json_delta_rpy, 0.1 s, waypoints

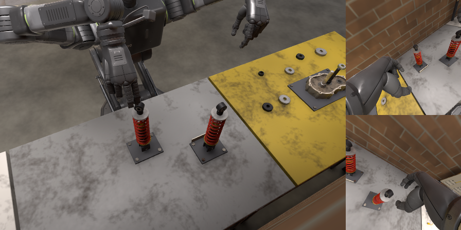R 557 -198 325, 0 0 -100, 98 -19 0, 46, tips 15 17 124, 24 77 126, 6 77 125, -10 40 65, -22 40 59. L 523 200 349, -7 -25 -97, -97 26 0, 33, tips 15 -14 125, 15 -79 125, 6 -44 74, -10 -40 66, -22 -39 59. Base. Camera 984 -326 831, -49 31 -81, 49 87 3

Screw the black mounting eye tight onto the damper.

{"right": {"position": {"x": 4.6, "y": 12.8, "z": -10.0}, "rotation": {"roll": 0.1, "pitch": 0.2, "yaw": -14.0}, "thumb": {"thumb_x": 0.0, "thumb_y": -0.3, "thumb_z": 0.0}, "index": {"index_x": 0.0, "index_y": -0.1, "index_z": 0.0}, "middle": {"middle_x": 0.0, "middle_y": -0.3, "middle_z": 0.5}, "ring": {"ring_x": -0.7, "ring_y": 0.0, "ring_z": -0.7}, "little": {"little_x": 0.2, "little_y": 0.0, "little_z": -0.7}}, "left": {"position": {"x": 0.0, "y": -0.3, "z": 0.1}, "rotation": {"roll": -0.3, "pitch": -0.2, "yaw": 0.0}, "thumb": {"thumb_x": 0.2, "thumb_y": 0.0, "thumb_z": 0.0}, "index": {"index_x": 0.0, "index_y": -0.2, "index_z": 0.0}, "middle": {"middle_x": 0.0, "middle_y": -0.1, "middle_z": -0.2}, "ring": {"ring_x": 0.0, "ring_y": 0.0, "ring_z": -0.2}, "little": {"little_x": 0.7, "little_y": 0.2, "little_z": 0.1}}, "base": {"forward": -0.1, "left": 0.0, "turn_left": 0.0}}
